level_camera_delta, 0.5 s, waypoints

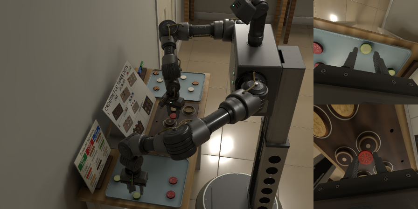R 22 1274 1403, 1 100 1, -87 0 50, 39. L -159 1298 942, 0 100 1, -98 0 21, 42. Base. Camera 1346, -3 65 76, 100 5 0

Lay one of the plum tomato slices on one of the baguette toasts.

R458510384499512501499 L500502500499500500500 B500500500
